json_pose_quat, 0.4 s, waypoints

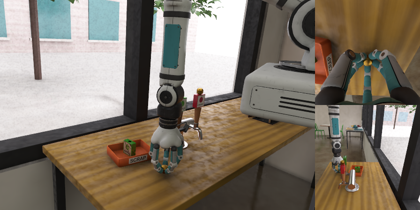R 405 23 27, 0 0 -100, -35 94 0, 20, tips 0 -17 146, 17 -5 146, 12 15 146, -10 14 146, -16 -6 146. Base. Camera 86 707 464, 45 -85 -28, -87 -48 7
{"arm": {"position": [0.405, 0.023, 0.027], "rotation": [0.000, -0.179, 0.984, 0.000], "gripper": 0.020, "thumb": [0.000, -0.017, 0.146], "index": [0.017, -0.005, 0.146], "middle": [0.012, 0.015, 0.146], "ring": [-0.010, 0.014, 0.146], "little": [-0.016, -0.006, 0.146]}, "base": [0.000, 0.000, 0.000]}

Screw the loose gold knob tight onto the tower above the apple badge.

{"arm": {"position": [0.413, -0.014, 0.165], "rotation": [0.000, -0.311, 0.950, -0.001], "gripper": 0.005, "thumb": [0.000, -0.002, 0.138], "index": [-0.004, 0.000, 0.134], "middle": [-0.003, -0.002, 0.133], "ring": [0.003, -0.005, 0.132], "little": [0.004, 0.003, 0.133]}}
